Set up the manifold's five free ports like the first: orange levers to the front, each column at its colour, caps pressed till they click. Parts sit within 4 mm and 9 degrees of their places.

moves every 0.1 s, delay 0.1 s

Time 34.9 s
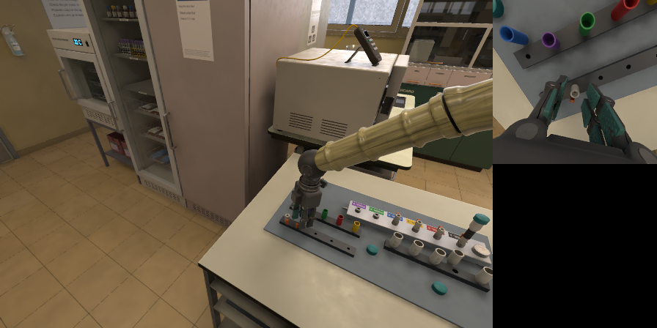C534 R547654390500600500530500405036e613517325

R500506500500500500464
hold
hold
hold
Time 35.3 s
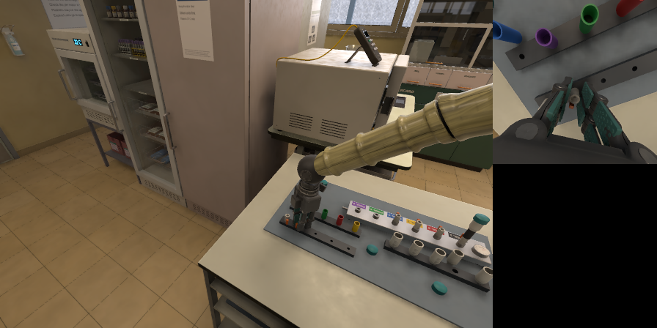C534 R547657390500600500531500405012e612520327

R500498500
R500487499
R501473500501502500500
R511464501501511500500
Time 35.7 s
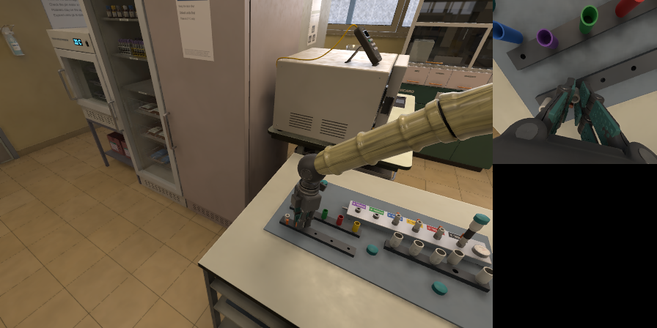C534 R547655390500600500531500405011e613518326

R522463502500522500500e512480478
R533472504499532500500
R540481505499539500500
R542488505500541500500
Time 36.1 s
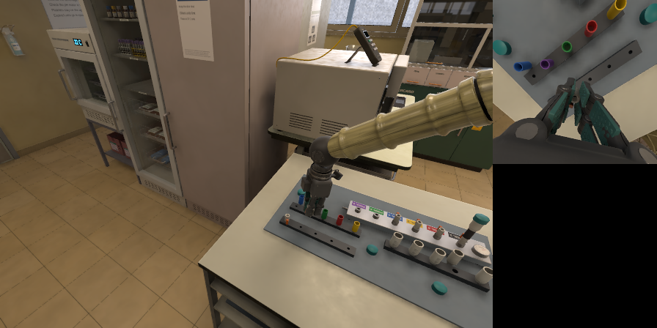C534 R556641391500600500500500400011e617509317

R542491505500542500500e506487485
R542493505500542500500e505490488
R543495506500542500500e501490489
R542498505500542499500e499491492
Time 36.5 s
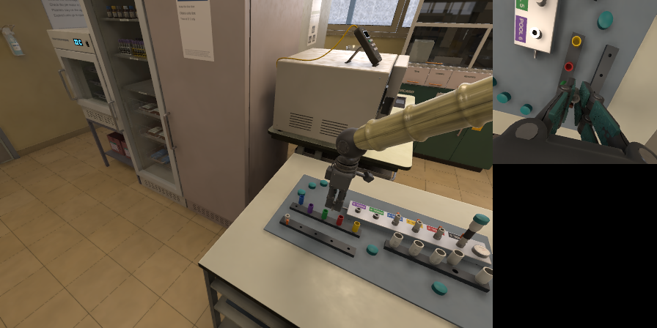C534 R575637394499600500441500419011e620504310

R541498505500542499500
R542500505500541499500
R542501506500541500500
R542503505500542500500
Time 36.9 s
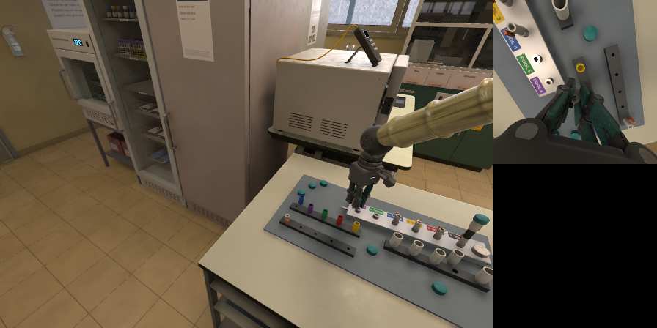C534 R594636396500600500405500470011e620501307

R542506505500541499500e496500503
R538510505500538499500
R532514504500532500500
R520516503501520500500
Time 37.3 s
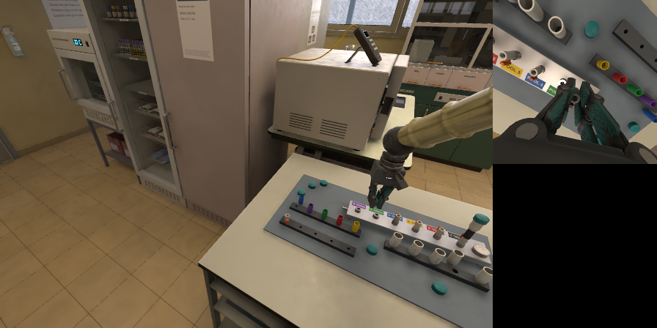C534 R612639398500600499405500531011e618501309

R508516501501509499500
R502510500500503499500
R499503500
hold
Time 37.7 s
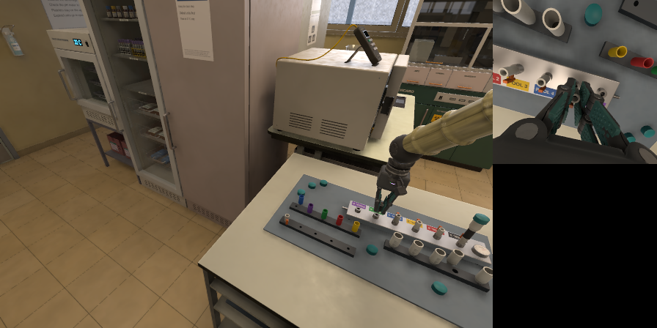C534 R617645399500600500413500549011e617504312

R499500499
hold
hold
R499500500
R500503500499500500500
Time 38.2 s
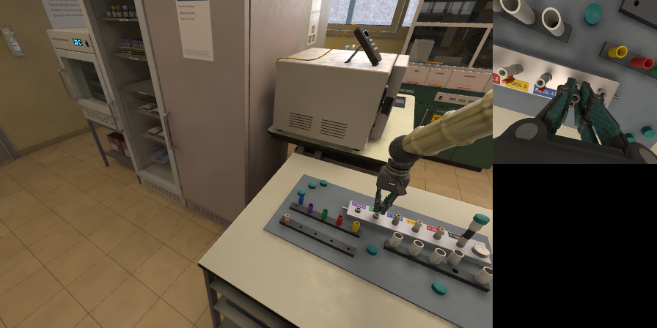C534 R617645399500600500413500549011e617504312

R500505500498500500500
R499508500
R499509500
R500509500
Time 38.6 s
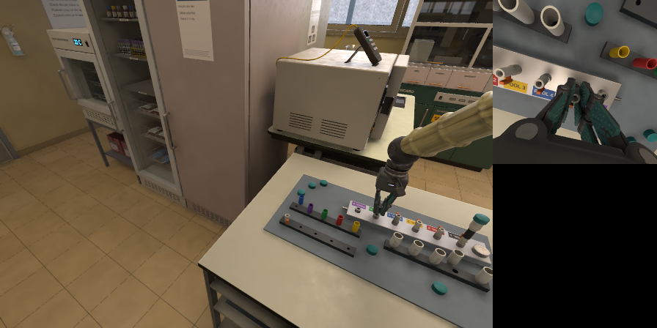C534 R617648399500600498413501549011e617505313

R500508500
R500509500
R500509500
R500508500
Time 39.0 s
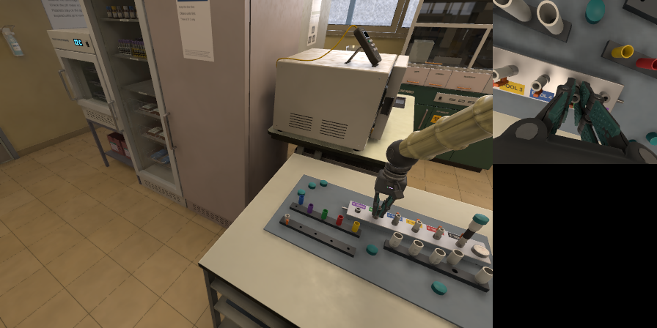C534 R617650399500600498413501549011e617507315

R499508500
R499509500
hold
R500508500
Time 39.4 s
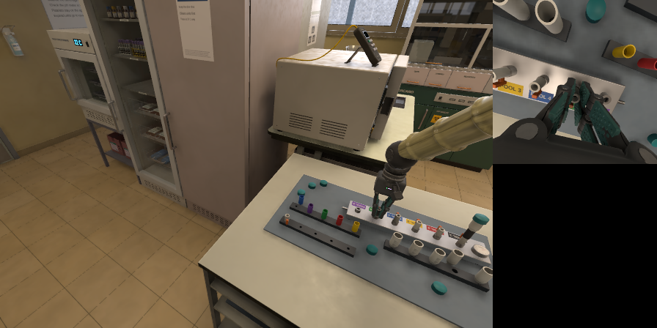C534 R617651400500600498413501549011e617507316

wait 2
R500506500
R500505500500500500513
R500503500
R500502500500500500518
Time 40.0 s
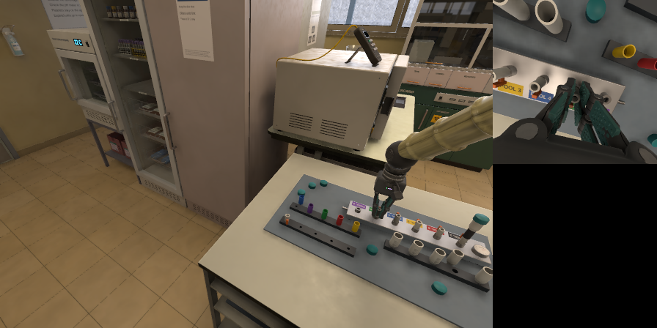C534 R617651399500600498413501549023e617507316

hold
R499496499
R499484499
R499469500501500500500
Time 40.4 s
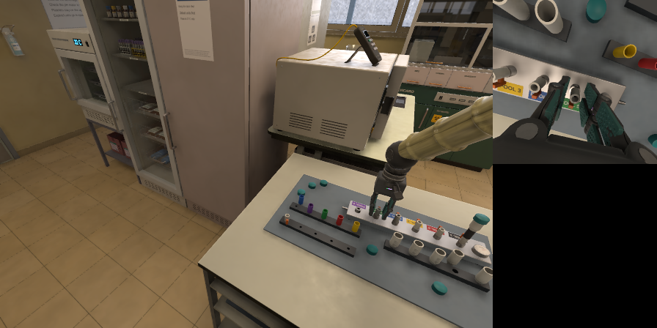C534 R617649399500600498413501549029e616506314

R497456500502499500500
R491451499e498475477
R474463499500497500500
R456479500500494500500
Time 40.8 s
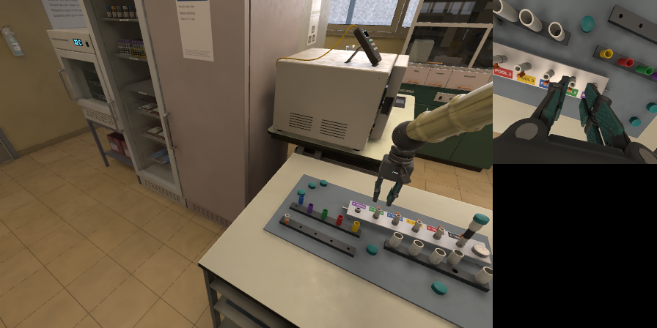C534 R614632399500600500412500548029e616497307

R446493500500493500500
R444499499500493500507
R445502498500492500500e476495510
R446505499500492500500
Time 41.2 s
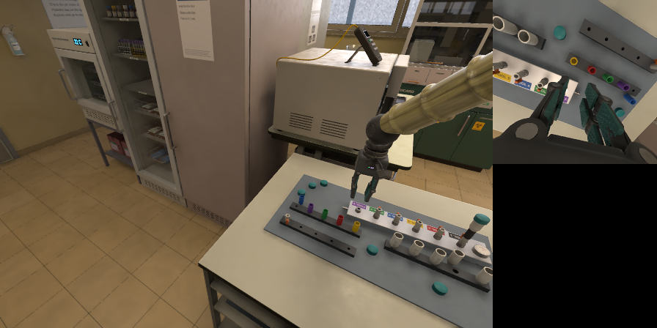C534 R592629399501600500407500538036e605491308

R446509500499493501500
R445510500499493501500
R445511499500493500500e473503514
R446513498501493500500e473504515
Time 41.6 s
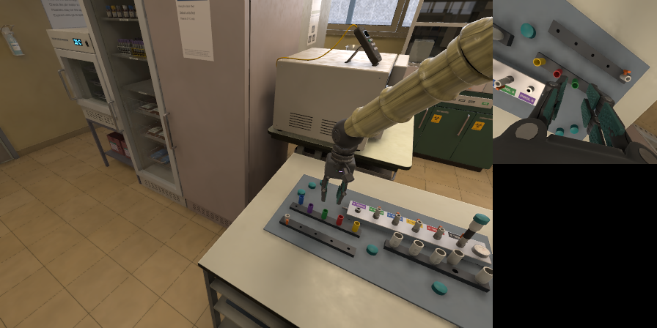C534 R565633398501600500403501526036e590491315

R448515499500493501500e472506516
R449517500500493501500e470508517
R453521500500494500500e472511517
R460522499500494500500e476512517
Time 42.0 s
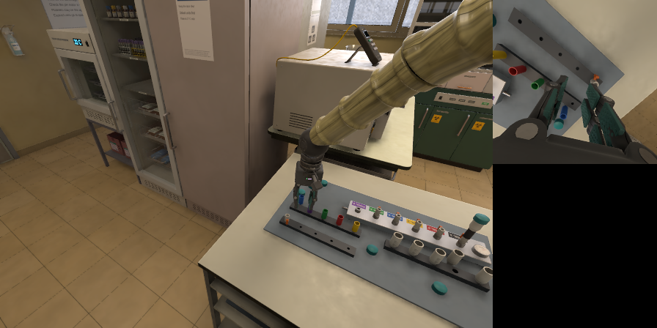C534 R545639398501600500401501517036e579493321

R475521499e484512514
R490518500e492510510
R498512500e498507506
R500505500e500503502
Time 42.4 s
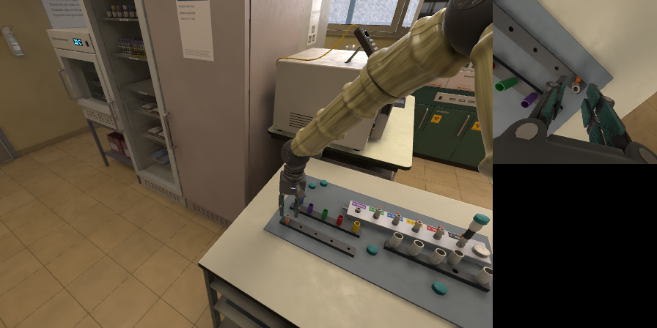C534 R536649397501600500401501513036e571499327

Re501500500
hold
hold
hold
R499506500
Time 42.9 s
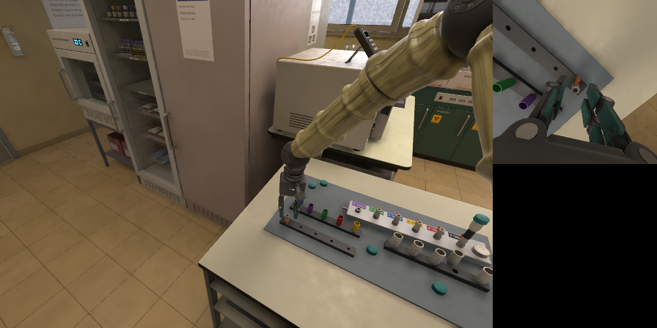C534 R536649397500600500401500513036e571499328

R498513500
R499517500500500501500
R500516500
R500511500
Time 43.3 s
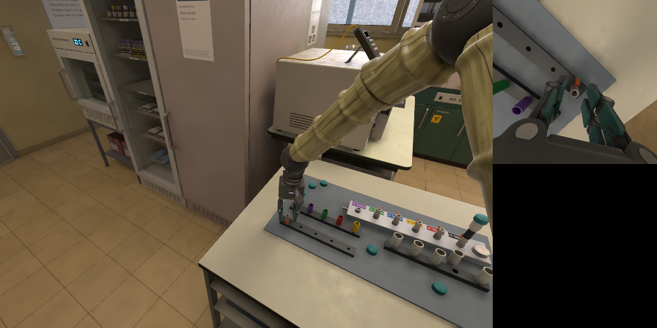C534 R536654397500600500401500513036e571502330

R499506500501500500464
R499503500
hold
hold
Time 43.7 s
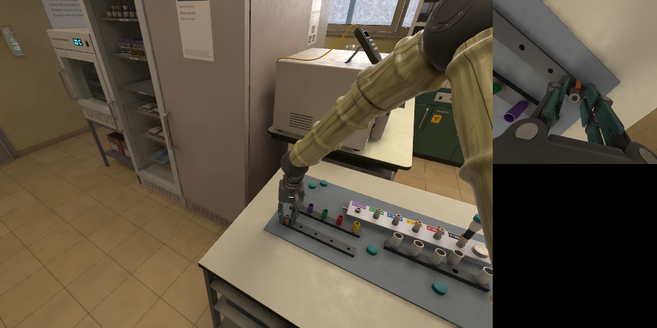C534 R536657397499600500401499513022e570504331

hold
hold
R500497500
R500486500
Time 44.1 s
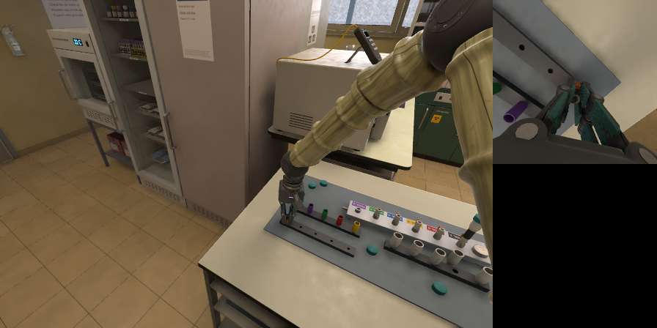C534 R536657397500600500401499513011e570504331

R501473499500498500500
R510465500500488500500
R521464502499476500500
R530473504499466500500
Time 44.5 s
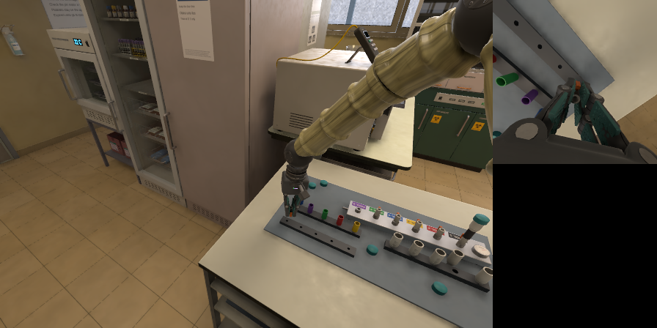C534 R539645398500600501400500500011e574498327

R535482505500460500500e556508488
R536489505500458499500e557515490
R536492505500458499500
R536494505500458500500
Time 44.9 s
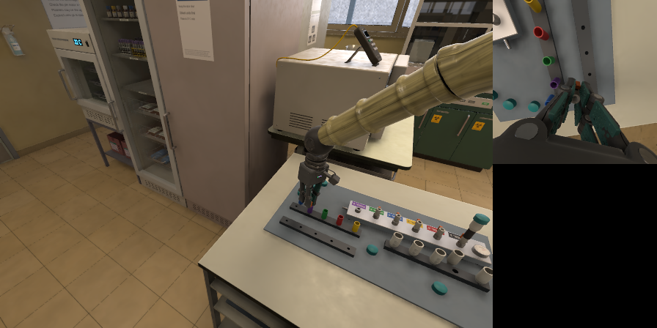C534 R555637400500600500422500438011e603502320

R536495504500458500500
R536497504500458499500e543522489
R535497505500457499500e541523489
R536499505500457499500e537523489
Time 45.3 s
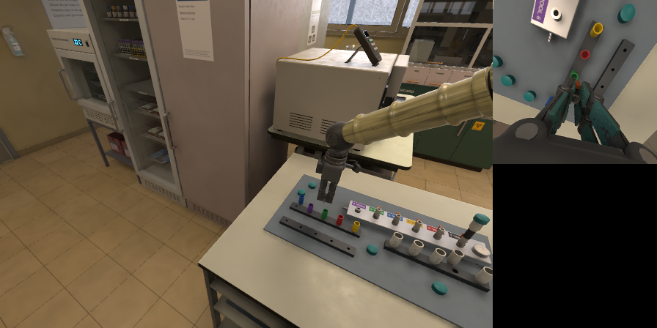C534 R569636402500600500467500406011e618509316

R536500504500457499500e534523489
R535501504500458500500
R535502505499458500500
R536504505500457499500
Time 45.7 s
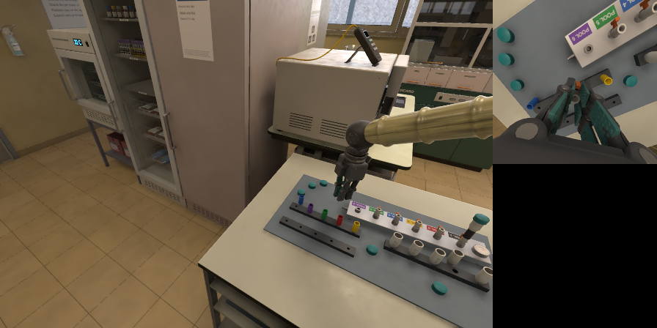C534 R587636404499600499538500407011e636522310

R535507505500458499500e525524490
R532510503500461500500e523524491
R528513503500466500500e517521494
R518515502500478499500e510516498
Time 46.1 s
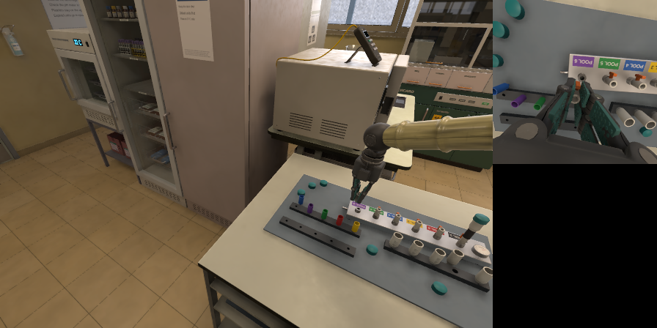C534 R600640406500600499579500439011e644530307

R507515501500490499500e504511502
R500510501e500504502
R499505500
hold
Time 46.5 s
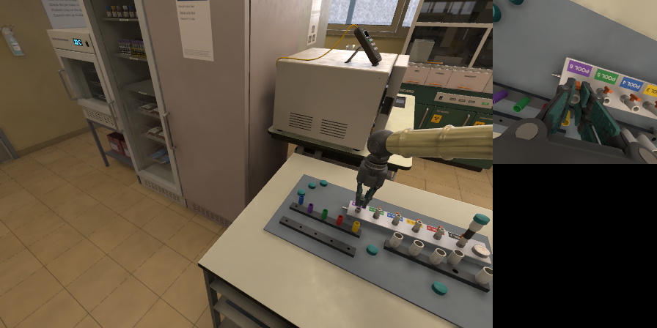C534 R604645406500600499587499452011e647534307

hold
hold
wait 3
R498499500
hold
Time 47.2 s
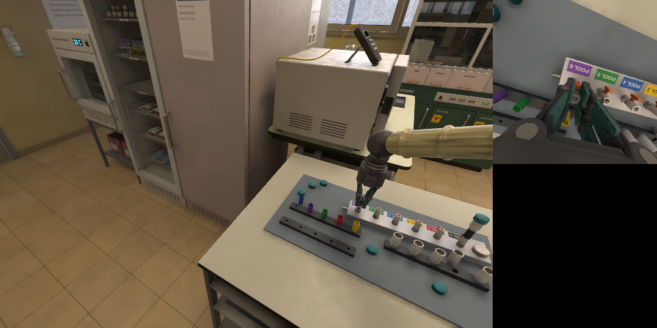C534 R603645406500600499587499451011e647534307

hold
hold
R500500499
R500503500498500501500
R499505500497500501500
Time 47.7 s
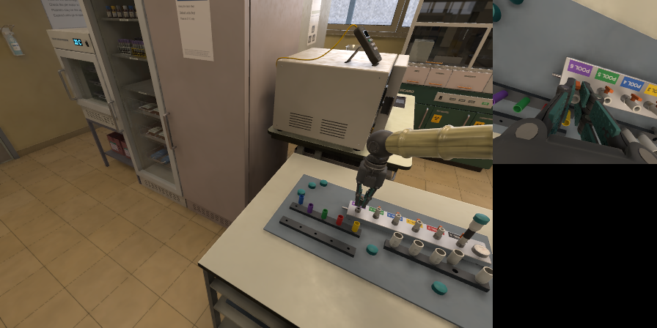C534 R603645406500600499587499451011e646534307

R499508500
R499509500
R499509500
R499509499
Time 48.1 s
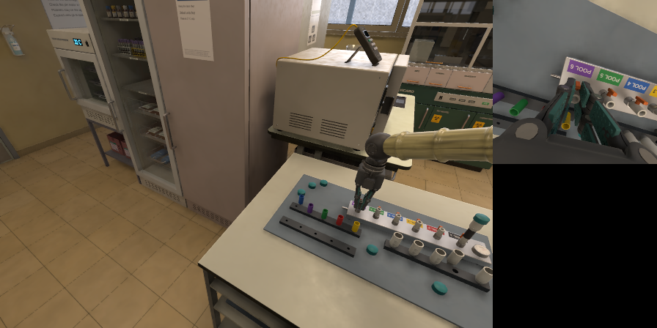C534 R603649407500600497587499451011e646536309

R499509499499500501500
R499508499
R499508499
R499508499
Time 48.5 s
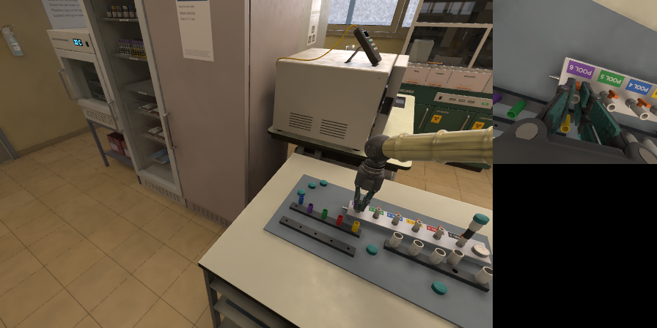C534 R603650407499600497587499451011e645537310

R498508499
R498509499
hold
hold
R499507499
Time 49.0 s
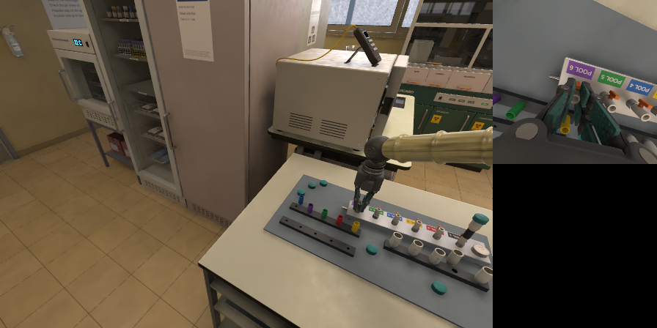C534 R603651407500600497587499451011e645537311

R499505499499500500513
R498504499
R498502499500500500515
hold
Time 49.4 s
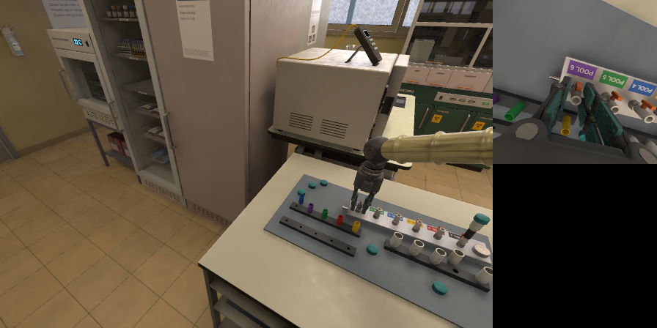C534 R603652406500600496587498451027e645537310

R500495499
R500487500501500500500
R500476500502500500500
R498465499502500500500
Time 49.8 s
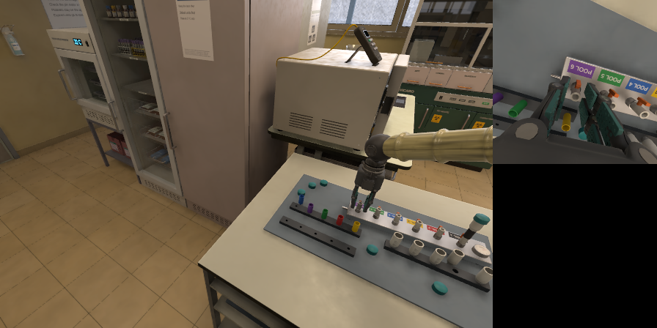C534 R603646406499600498587500451029e646534308

R494459496502500499509e503482486
R481469489
R469485483
R463503480500500500500
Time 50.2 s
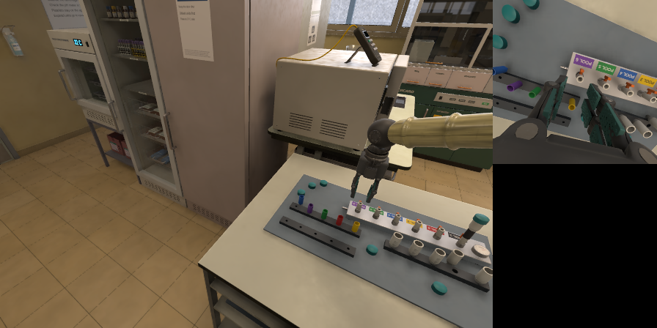C534 R598634403500600500587500451038e646529304

R464516480
R471522484e495503508
R479524488
R489522493
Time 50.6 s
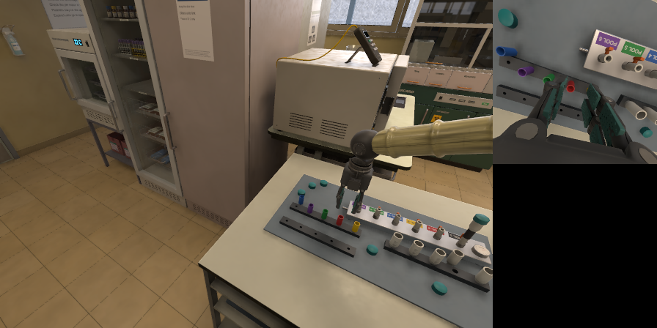C534 R583642395501600500587500451038e643527307

R495516497
R498509499
R500504500
hold
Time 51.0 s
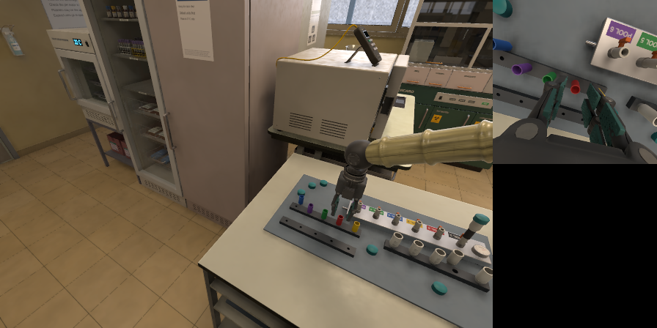C534 R582647394500600500587500451038e642528309

hold
hold
R500507500
R500516499
R500520500
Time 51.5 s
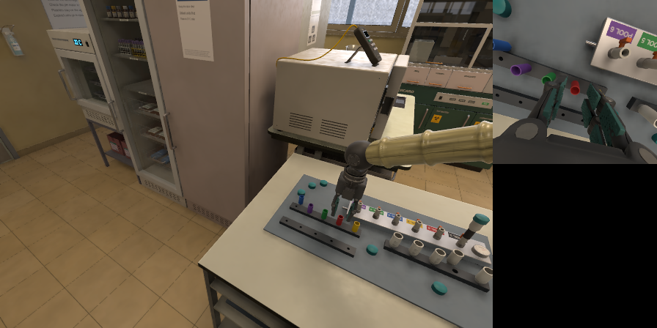C534 R582648394500600500587500451038e642529309

R500519500e501511505
R499513500
R499507499
R499502500
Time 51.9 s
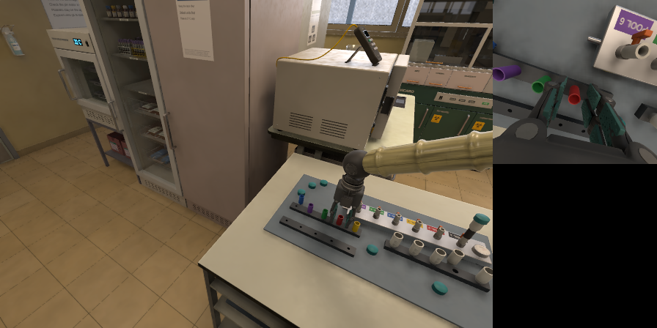C534 R582656394500600500587500451038e641533312

R499501500
R499500500500500501470
hold
hold
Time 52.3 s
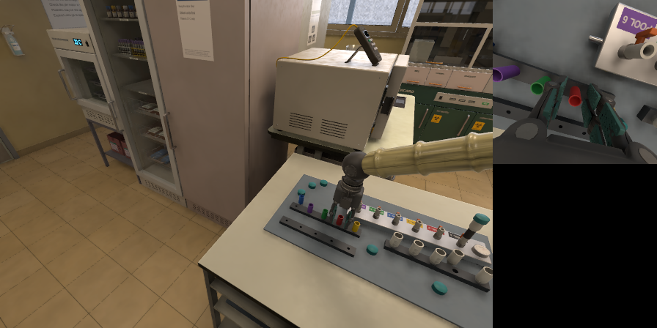C534 R582657394499600500587501451024e642533312

hold
R500497500
R500484500
R502470499
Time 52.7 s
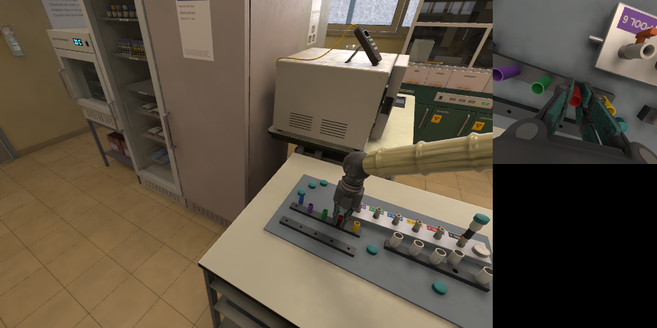C534 R582656394499600500587501451014e642533312

R513461496
R527460492e519489471
R539467490e525495466
R547476489e526500465
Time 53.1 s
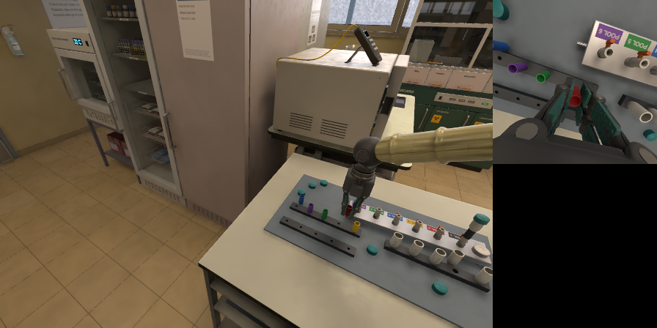C534 R591640392499600501587501451014e650527299

R551482488e525503465
R552485487e524505465
R552488487e522507467
R553490487e521509468
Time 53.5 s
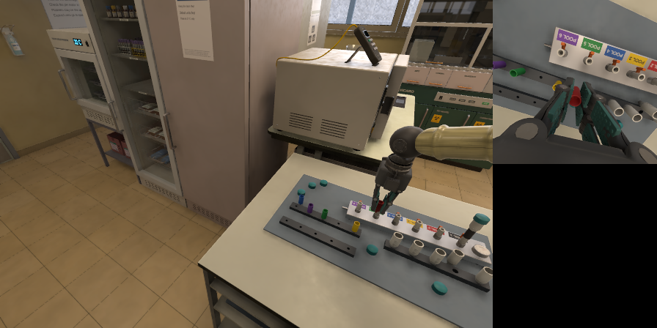C534 R610632387499600500587501451014e658528287

R553493487e520511469
R554495487e518512470
R554497487e516513472
R553501487e515515475
